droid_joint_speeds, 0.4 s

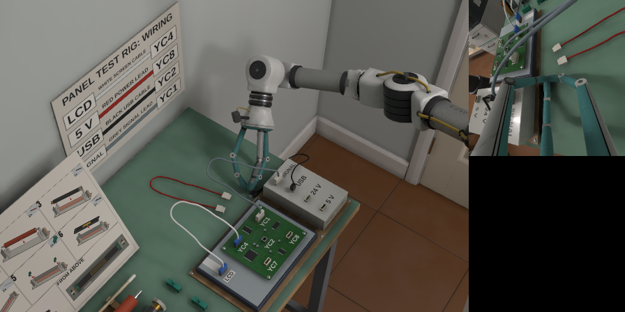R joints 65 35 -74 35 -59 91 -138, 620 -192 23, -22 70 -68, 57 -48 -67, 0, tips 0 -5 198, 5 3 200, -5 3 200. Torso joints 390. Base. Camera 172 761 1437, 29 -56 -78, -89 -46 0

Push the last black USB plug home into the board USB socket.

[0.01, 0.08, 0.00, 0.16, -0.07, -0.15, 0.08, 1.00, 0.000, 0.000, 0.000, 0.000, 0.000, 0.000, 0.000, 0.000, 0.000, 0.000, 0.000, 0.000, 0.000]
